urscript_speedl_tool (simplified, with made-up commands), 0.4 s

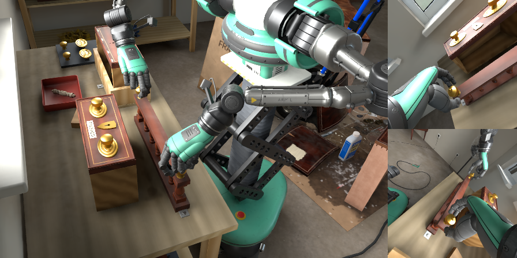R -133 633 916, -1 100 0, 50 0 -87, 36, tips 15 21 124, 24 71 125, 6 73 125, -10 40 66, -22 39 59. L 4 634 595, 0 100 0, 94 0 35, 36, tips 15 -21 124, 24 -72 125, 6 -72 125, -10 -40 66, -22 -39 59. Camera 773, 4 65 76, 100 -6 0

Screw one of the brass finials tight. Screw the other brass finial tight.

right: speedl(in_tool([0.002, -0.001, -0.001, -0.01, 0.00, -0.79]), a=5)
right: rq_move(190)
right: set_thumb([0.000, 0.013, 0.000])
right: set_index([0.001, 0.002, 0.000])
right: set_middle([0.000, -0.010, 0.000])
right: set_ring([0.000, 0.000, 0.000])
right: set_little([0.000, 0.000, 0.000])
left: speedl(in_tool([-0.002, -0.001, -0.002, 0.01, 0.00, -0.79]), a=5)
left: rq_move(192)
left: set_thumb([0.000, -0.012, 0.000])
left: set_index([0.000, 0.012, 0.000])
left: set_middle([0.000, 0.003, 0.000])
left: set_ring([0.000, 0.000, 0.000])
left: set_little([0.000, 0.000, 0.000])
